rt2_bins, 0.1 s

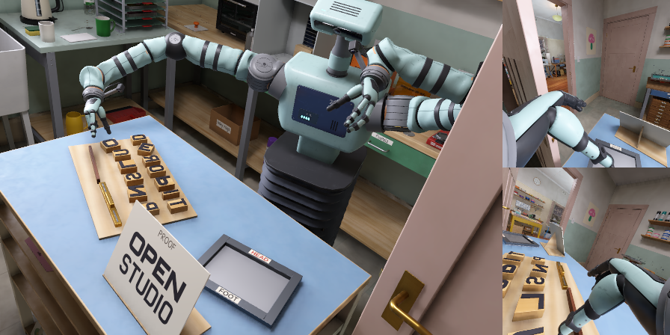R 480 -562 113, 18 54 -82, 90 25 36, 60, tips 13 -11 103, 13 88 104, 5 37 63. L 458 119 413, 52 -51 -69, -76 -64 -10, 81, tips 13 10 103, 18 -89 104, 3 -89 105. Base. Camera 1278 261 771, -78 -31 -55, -45 88 15

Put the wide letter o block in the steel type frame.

0 113 115 128 148 144 104 66 128 128 128 128 128 128 128 128 128 128 128 128 128 128 128 0 128 128 128 128 128 128 128 128 128 128 128 128
